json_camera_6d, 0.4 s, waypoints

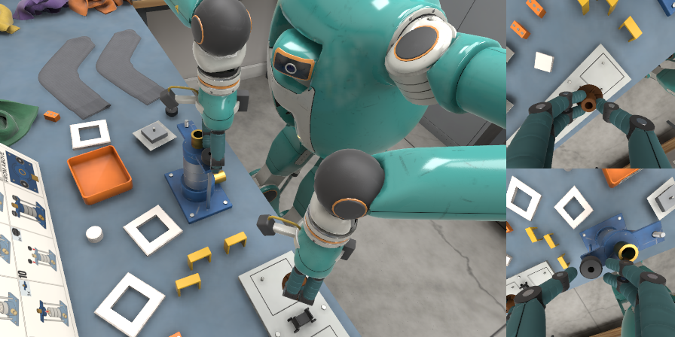R -67 -26 617, -12 65 75, -13 -76 64, 38, tips 0 -28 145, 12 29 146, -12 26 146. L 72 168 543, -12 65 75, 30 -70 65, 11, tips 0 14 145, 12 -14 146, -12 -14 146. Base. Camera 629, 12 -65 -75
{"right": {"position": [-0.067, -0.026, 0.617], "rotation": [-0.984, 0.022, -0.178, -0.132, -0.761, 0.635], "gripper": 0.038, "thumb": [0.000, -0.028, 0.145], "index": [0.012, 0.029, 0.146], "middle": [-0.012, 0.026, 0.146]}, "left": {"position": [0.072, 0.168, 0.543], "rotation": [-0.946, -0.303, 0.115, 0.302, -0.696, 0.651], "gripper": 0.011, "thumb": [0.000, 0.014, 0.145], "index": [0.012, -0.014, 0.146], "middle": [-0.012, -0.014, 0.146]}, "base": [0.000, 0.000, 0.000]}

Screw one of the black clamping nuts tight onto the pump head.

{"right": {"position": [-0.071, -0.026, 0.615], "rotation": [-0.984, 0.023, -0.178, -0.133, -0.761, 0.635], "gripper": 0.039, "thumb": [0.000, -0.027, 0.146], "index": [0.012, 0.026, 0.147], "middle": [-0.012, 0.027, 0.147]}, "left": {"position": [0.072, 0.168, 0.543], "rotation": [-0.941, -0.315, 0.122, 0.316, -0.691, 0.650], "gripper": 0.000, "thumb": [0.000, -0.001, 0.138], "index": [0.012, -0.002, 0.141], "middle": [-0.012, -0.002, 0.141]}, "base": [0.000, 0.000, 0.000]}
